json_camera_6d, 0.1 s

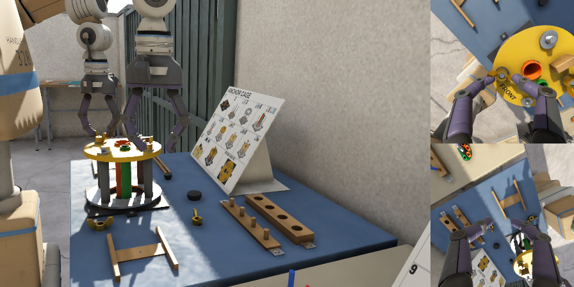R -102 0 591, -3 97 25, -99 -6 9, 32, tips 0 -25 146, 0 24 147. L -300 -31 893, -3 97 24, 97 9 -23, 30, tips 0 26 145, 0 -21 146. Base. Camera 367, 3 -97 -24
{"right": {"position": [-0.102, 0.000, 0.591], "rotation": [-0.104, 0.243, -0.964, -0.994, -0.055, 0.093], "gripper": 0.032, "thumb": [0.000, -0.025, 0.146], "index": [0.000, 0.024, 0.147]}, "left": {"position": [-0.300, -0.031, 0.893], "rotation": [0.240, -0.227, 0.944, 0.970, 0.089, -0.226], "gripper": 0.030, "thumb": [0.000, 0.026, 0.145], "index": [0.000, -0.021, 0.146]}, "base": [0.000, 0.000, 0.000]}

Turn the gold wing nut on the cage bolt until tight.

{"right": {"position": [-0.102, 0.000, 0.592], "rotation": [-0.104, 0.243, -0.965, -0.994, -0.055, 0.093], "gripper": 0.032, "thumb": [0.000, -0.025, 0.146], "index": [0.000, 0.024, 0.147]}, "left": {"position": [-0.299, -0.030, 0.893], "rotation": [0.452, -0.198, 0.870, 0.891, 0.131, -0.434], "gripper": 0.015, "thumb": [0.000, 0.020, 0.144], "index": [0.000, -0.014, 0.144]}, "base": [0.000, 0.000, 0.000]}
